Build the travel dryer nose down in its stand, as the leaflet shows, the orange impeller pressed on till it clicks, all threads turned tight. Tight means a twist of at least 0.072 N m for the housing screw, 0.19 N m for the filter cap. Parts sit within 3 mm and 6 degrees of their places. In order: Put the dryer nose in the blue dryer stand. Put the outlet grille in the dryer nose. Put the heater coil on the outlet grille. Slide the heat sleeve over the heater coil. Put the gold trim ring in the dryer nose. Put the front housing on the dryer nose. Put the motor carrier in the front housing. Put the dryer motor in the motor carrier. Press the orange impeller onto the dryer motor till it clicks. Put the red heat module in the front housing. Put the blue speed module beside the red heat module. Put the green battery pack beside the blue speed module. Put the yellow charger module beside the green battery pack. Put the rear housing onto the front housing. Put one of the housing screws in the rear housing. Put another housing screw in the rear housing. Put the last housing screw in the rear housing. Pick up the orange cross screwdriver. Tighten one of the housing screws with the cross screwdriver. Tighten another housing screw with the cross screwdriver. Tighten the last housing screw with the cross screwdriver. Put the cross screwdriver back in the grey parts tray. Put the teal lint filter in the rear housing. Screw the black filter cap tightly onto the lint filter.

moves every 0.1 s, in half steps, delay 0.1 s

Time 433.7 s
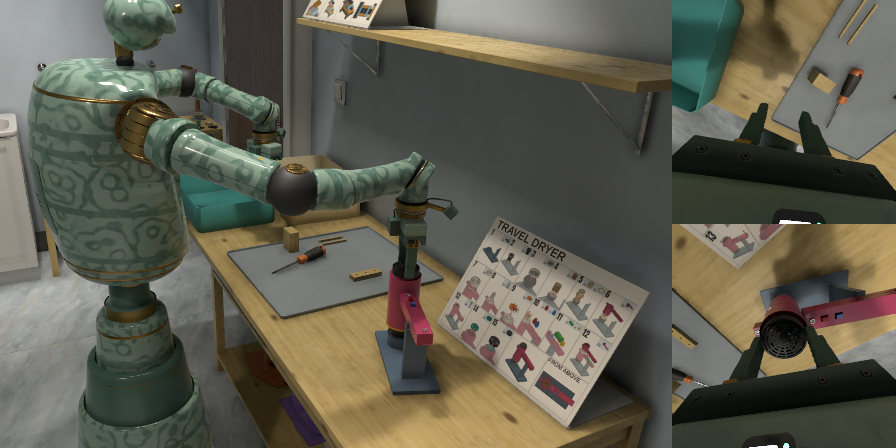C522 R545650549500600500500500400058e485591509 L452650689500600500571500429044e389580721

R497498501500614500500
R500498500500614500500e503484499
R500498500500614500500
R500498500500614500500
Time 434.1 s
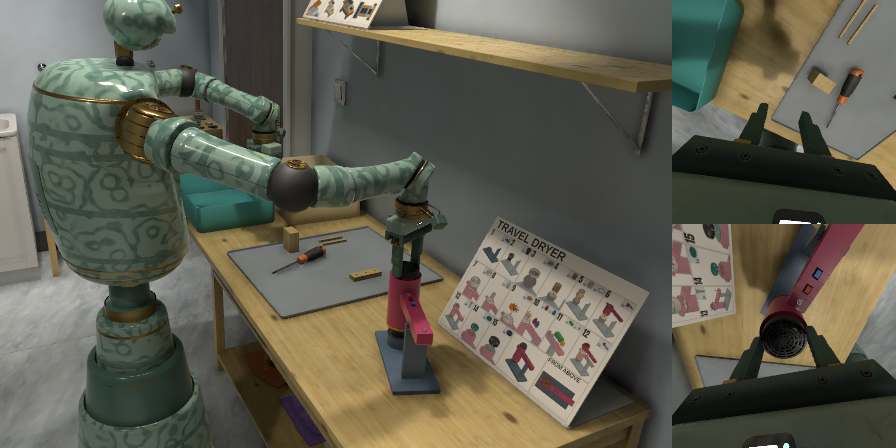C522 R545650549500600500427500432058e486589509 L452650689500600500571500429044e389580721

R498498499500608500517
R500498500500570500500
hold
hold
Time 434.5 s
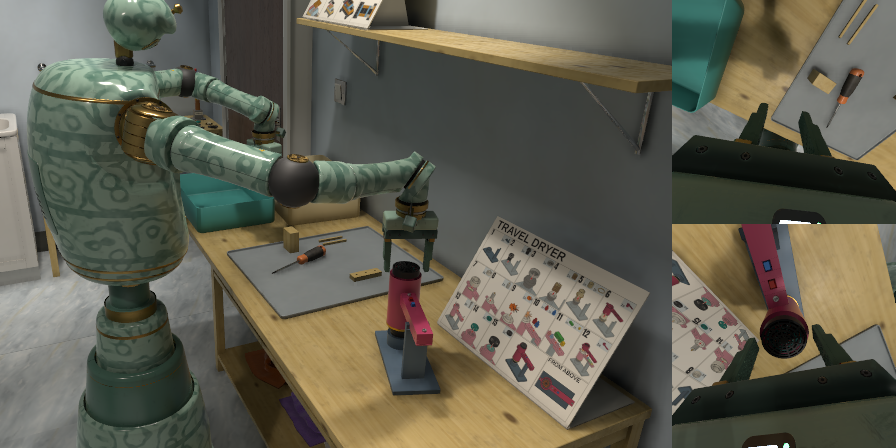C522 R545650549500600500400500496075e486587509 L452650689500600500571500429044e389580721

R498500499500492500500
R498500499500452500500
R498500499500408500500
R498500499500384500500
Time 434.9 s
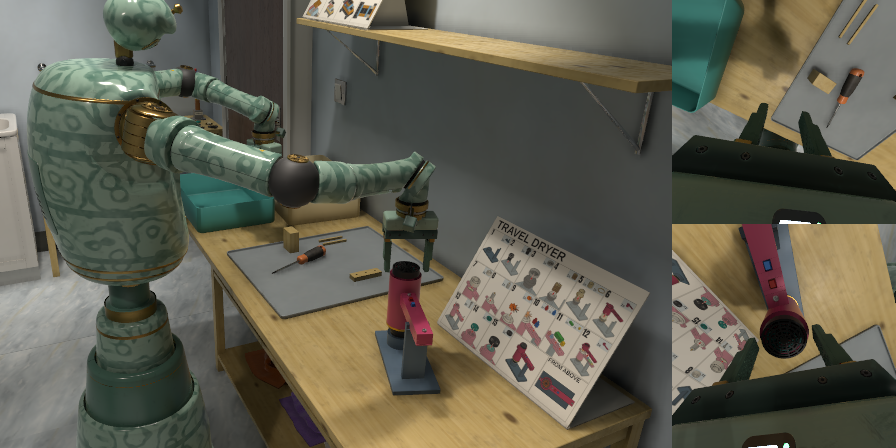C522 R545650549500600500401500485075e486587509 L452650689500600500571500429044e389580721

R498498499498378499500
R498498499498378499500
R500498500500380500500
R500500500500378500500
